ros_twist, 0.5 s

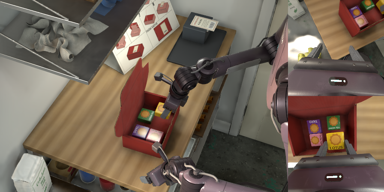R 457 -52 908, 31 -3 -95, -2 -100 2, 55. L 413 222 914, 48 -32 -82, -56 -83 -1, 89. Base. Camera 206 915 2135, 22 -62 -76, -94 -33 0

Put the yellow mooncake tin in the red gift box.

right_twist: {linear: {x: 0.021, y: 0.002, z: -0.109}, angular: {x: -0.01, y: 0.00, z: 0.00}}
right_gripper: {position: 0.070}
left_twist: {linear: {x: 0.000, y: -0.001, z: 0.000}, angular: {x: 0.00, y: 0.00, z: 0.00}}
left_gripper: {position: 0.089}
cmd_vel: {linear: {x: 0.000, y: 0.000}, angular: {z: 0.000}}
